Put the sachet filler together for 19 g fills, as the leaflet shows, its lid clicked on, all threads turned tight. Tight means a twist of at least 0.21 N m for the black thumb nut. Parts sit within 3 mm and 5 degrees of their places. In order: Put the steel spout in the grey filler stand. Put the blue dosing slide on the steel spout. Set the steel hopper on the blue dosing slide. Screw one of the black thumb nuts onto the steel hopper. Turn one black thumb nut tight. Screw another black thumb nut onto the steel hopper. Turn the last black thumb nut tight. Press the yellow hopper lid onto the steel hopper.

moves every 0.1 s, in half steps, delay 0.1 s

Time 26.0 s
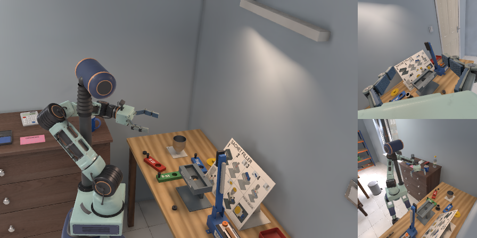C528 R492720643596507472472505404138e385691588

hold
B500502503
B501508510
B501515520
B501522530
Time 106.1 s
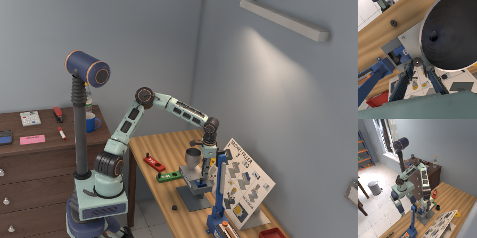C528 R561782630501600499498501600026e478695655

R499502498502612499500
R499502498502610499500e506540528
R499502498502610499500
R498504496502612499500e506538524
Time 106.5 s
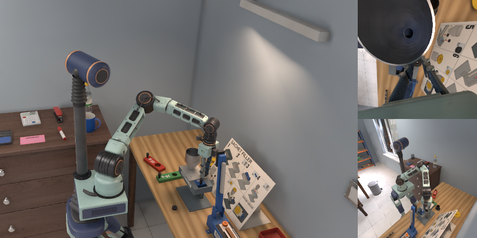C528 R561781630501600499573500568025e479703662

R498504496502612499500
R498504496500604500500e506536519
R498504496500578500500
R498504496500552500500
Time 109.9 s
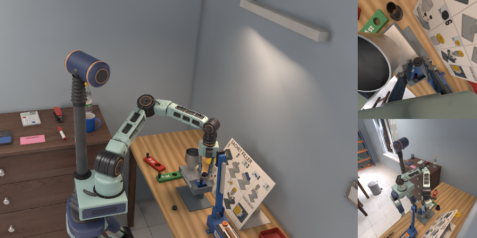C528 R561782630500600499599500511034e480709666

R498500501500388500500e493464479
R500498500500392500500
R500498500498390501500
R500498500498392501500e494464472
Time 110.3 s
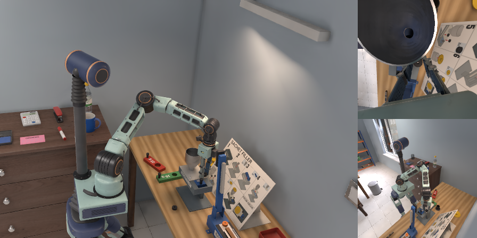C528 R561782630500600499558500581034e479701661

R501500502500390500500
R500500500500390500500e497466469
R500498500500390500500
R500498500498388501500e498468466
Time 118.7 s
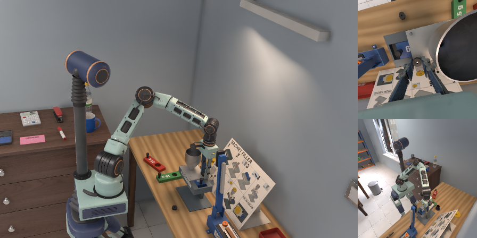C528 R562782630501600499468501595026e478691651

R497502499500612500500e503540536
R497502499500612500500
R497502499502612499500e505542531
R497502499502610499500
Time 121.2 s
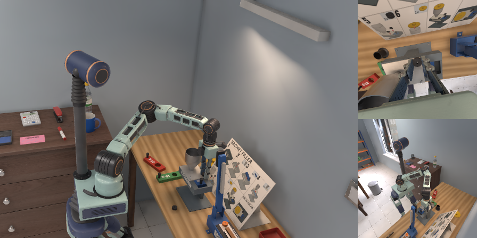C528 R561782630501600500544499410025e482720670

hold
R500500500500504500510
hold
hold
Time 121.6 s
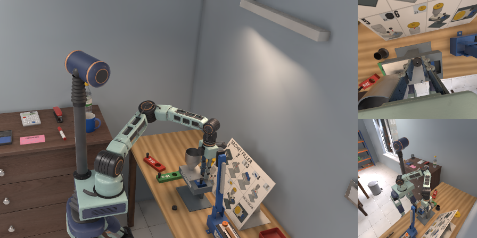C528 R561782630501600500543499410031e482720670

hold
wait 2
R503482497500498500500
R504464494500490500500
R500452487500460500500e501468484
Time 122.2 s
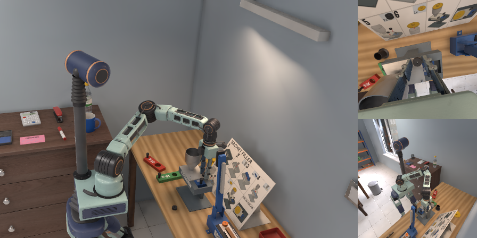C528 R562781630501600499543499409036e483719670

R497450479500430500500e499458478
R493456475500416500500e494452476
R485468472500414500500e487452477
R479478472500412500500e483450477
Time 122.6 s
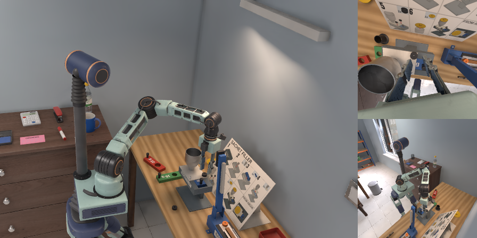C528 R561771625501600500577499437036e482711665

R477484473500414500503e479452479
R473488470500412500500e478454477
R472494467498412501504
R469500466498414501500
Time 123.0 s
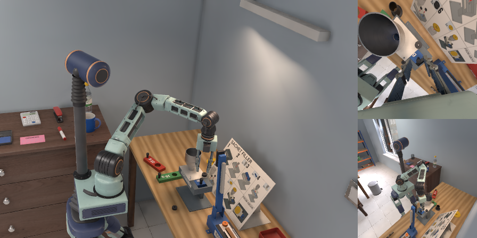C528 R556767619501600501600499499039e478700660

R465506467500412500504
R460514465499414498500e466454469
R453524464497412499504e464458470
R449538464498414501500e466456463
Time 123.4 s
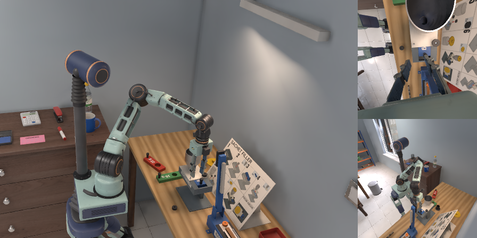C528 R548768611500600501579499561045e471688653

R447554465498416501503e469456457
R445570470497422499500e475464459
R447582480498434501500e487474466
R456588489498450501500e504486476
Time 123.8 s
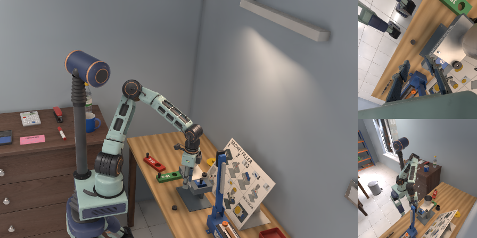C528 R536780604500600500528500596052e464679644

R463594495500462500500e517494484
R469594503500472500500e528504494
R476590509499480498500e536512501
R483574510499486498500
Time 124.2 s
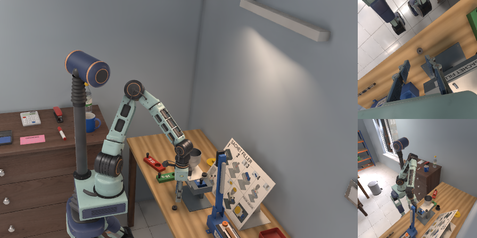C528 R527801603500600500497500600052e468678640

R489552509500492500500
R494526505
hold
R501500502
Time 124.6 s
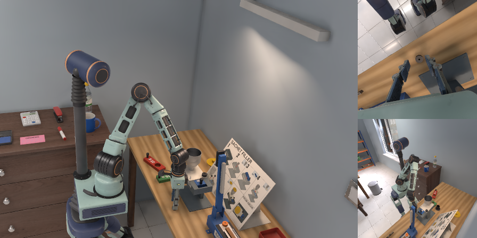C528 R525813605500600500489500599052e474680641

hold
hold
hold
hold
R503516503
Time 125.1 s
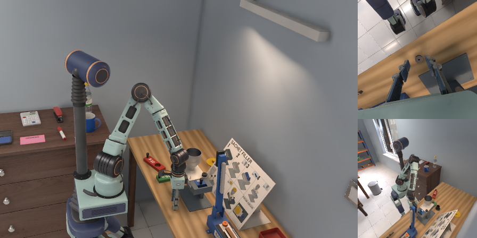C528 R525813605500600500490500599052e474680641

R505530506500498500494
R507534506
R504528505
R502516504
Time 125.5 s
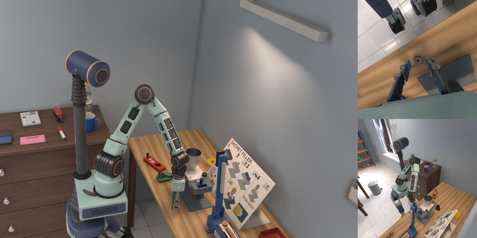C528 R526818606500600500489500599046e478683642

R501504502
hold
R499500498500500500469
hold
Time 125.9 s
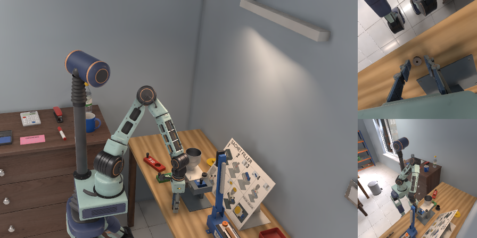C528 R526820607500600500489500599046e480684642

R500500500
hold
hold
hold
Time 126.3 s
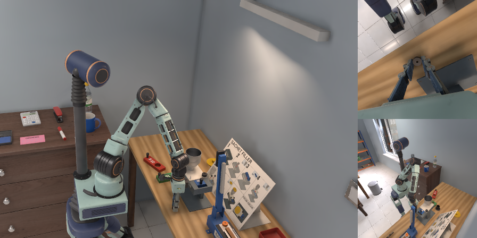C528 R526820606500600500489500599027e480684642

hold
hold
R500480500
R500458500500496500500e465482496
R502432504500484500500e447470489
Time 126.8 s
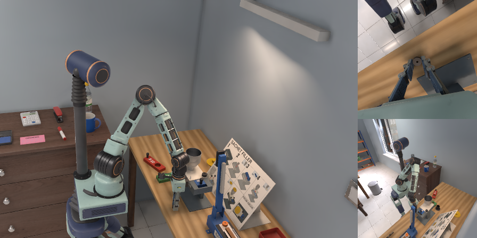C528 R526817606500600500488500599027e478683642

R505412506500472500500e434460475
R509400511500460500500e431458465
R515396518500448500500e436460457
R522402525498436501500
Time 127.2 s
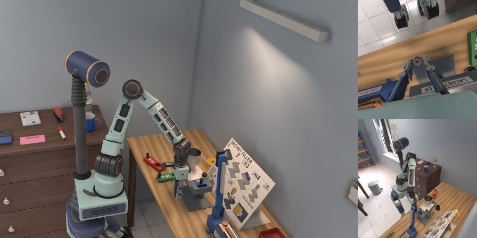C528 R528797608501600501464500593027e464675636

R532408532498426501500
R543420542498422501500
R551440549500426500500e514498487
R552464547500442500500
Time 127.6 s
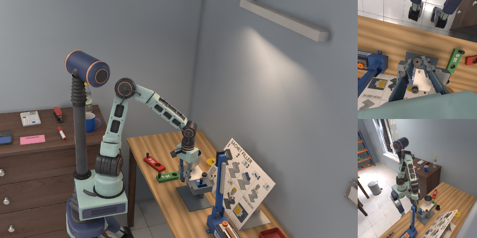C528 R535779616500600500421500561027e457669626

R543486536500462500500
R524500518502482499500
R508500507
hold
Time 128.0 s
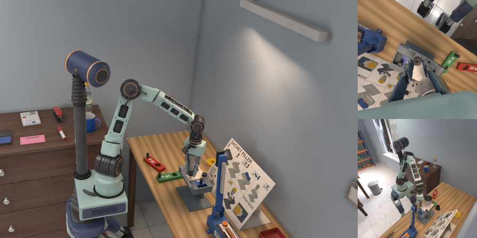C528 R543776622500600500408500540027e462671628

hold
hold
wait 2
R500504500
R500508500498498501500
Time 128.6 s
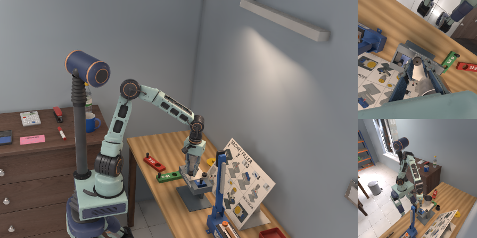C528 R543776622500600500409500540027e462670628

R500510500
R501510502
R501510502
R501508502
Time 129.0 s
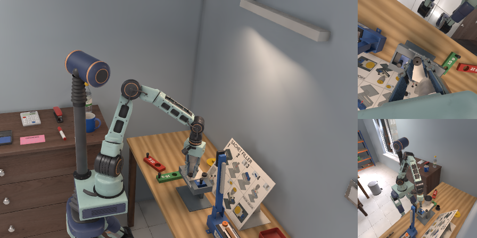C528 R543778622500600499408500539027e463671629

R501508502
R501512502
R500500500
hold
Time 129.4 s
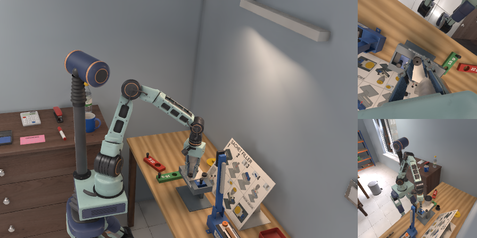C528 R543778622500600499408500540027e464671630

hold
R500500500
hold
hold
hold
R501502502
R500504500
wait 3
R501504502
R502504499
hold
R499504498
R497504499
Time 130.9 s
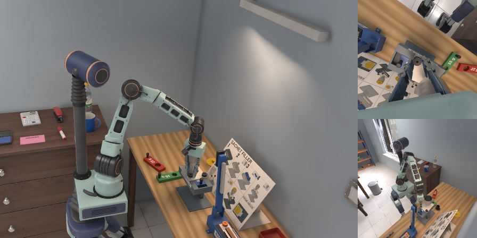C528 R543778622500600500408500539027e464671629

R498504501
hold
R499502503
R499504503
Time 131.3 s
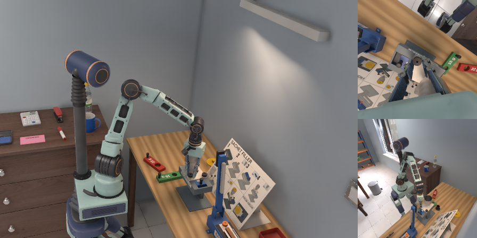C528 R543778622500600499408500540027e463671629

hold
R500502500
R500502500
hold
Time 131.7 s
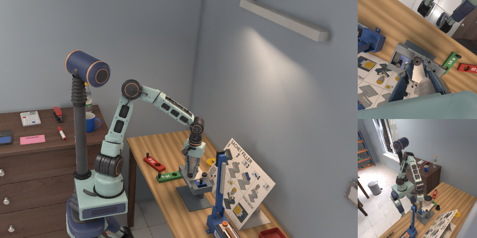C528 R543779623500600499408500540027e463671630

R500502500
R500504500
R500504500
R500504500
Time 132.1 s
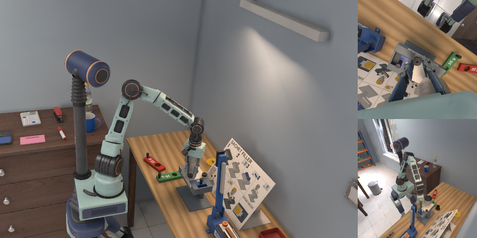C528 R543779623500600499408500540027e464671630

R500504500
R500504500
R500504500
R500504500
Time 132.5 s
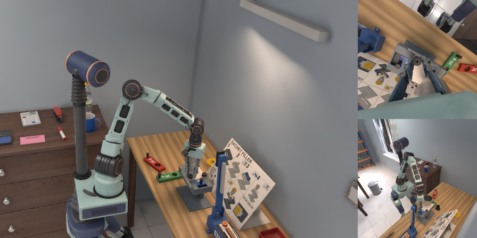C528 R543780623500600499408500540027e464672630

R498504501
hold
R500506500
hold
hold
R500504500
hold
hold
R500500500
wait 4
R500500500500516500500
